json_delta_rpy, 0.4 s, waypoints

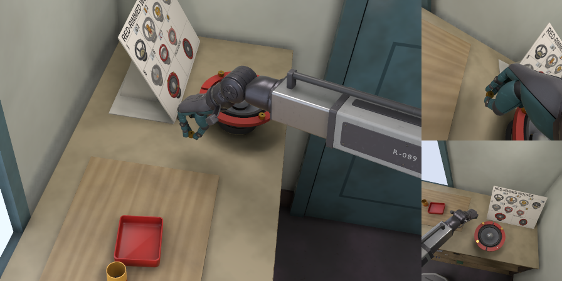R 735 -133 93, -1 0 -100, 98 -17 -1, 10, tips 15 35 121, 24 59 122, 6 61 122, -8 29 65, -17 31 57. Base. Camera 366 819 1059, 23 -68 -70, -92 -37 7

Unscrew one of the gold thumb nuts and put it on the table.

{"arm": {"position": {"x": 0.0, "y": 1.1, "z": -62.0}, "rotation": {"roll": 0.1, "pitch": -0.1, "yaw": -0.1}, "grip": 0.00, "thumb": {"thumb_x": 0.5, "thumb_y": 4.5, "thumb_z": -1.4}, "index": {"index_x": -0.2, "index_y": -2.1, "index_z": -0.1}, "middle": {"middle_x": 0.5, "middle_y": -3.5, "middle_z": -1.5}, "ring": {"ring_x": -0.7, "ring_y": 0.2, "ring_z": -1.3}, "little": {"little_x": 0.4, "little_y": 0.0, "little_z": 1.6}}, "base": {"forward": 0.1, "left": -0.1, "turn_left": 0.0}}
